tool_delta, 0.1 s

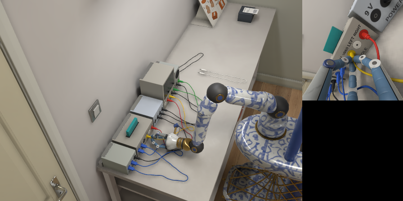R -96 1419 1111, -90 18 40, 16 98 -8, 5, tips 0 -10 146, 10 5 146, -8 5 146. Base. Camera 2287, -6 71 70, 100 8 0

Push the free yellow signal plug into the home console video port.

R501498507500500500495t500501501i498499501m500499501 B500500500
